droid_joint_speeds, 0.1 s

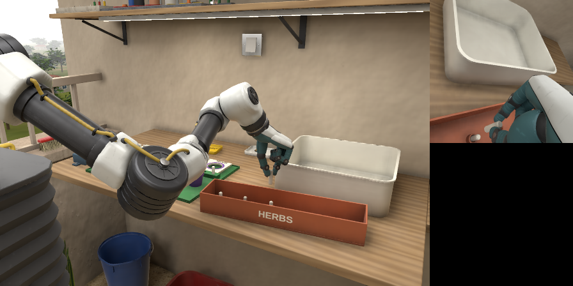R joints 8 56 100 30 -80 49, 455 -550 129, -1 0 -100, 75 -66 -1, 0, tips 15 35 124, 16 56 125, 7 45 63, -10 42 56, -22 41 51. Torso joints 402. Base. Camera -349 -776 479, 85 41 -31, 43 -90 -1

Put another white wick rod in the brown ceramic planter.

[0.06, -0.03, -0.66, -0.05, 0.41, -0.12, 1.00, 0.000, 0.000, 0.000, 0.000, 0.000, 0.000, 0.000, 0.000, 0.000, 0.000, 0.000, 0.000, 0.000, 0.000, 0.000, 0.000, 0.000, 0.000, 0.00]
